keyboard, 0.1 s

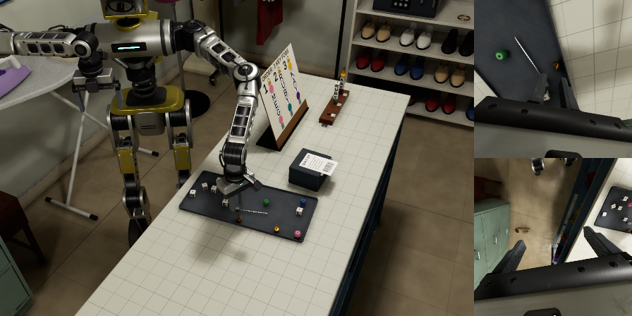R -451 781 1200, 0 100 0, 100 0 6, 110. L -39 1049 1021, 0 100 0, -81 0 -59, 24. Base. Camera 1113, -2 64 77, 100 4 0

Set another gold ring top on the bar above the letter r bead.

L> d2 f4 s4
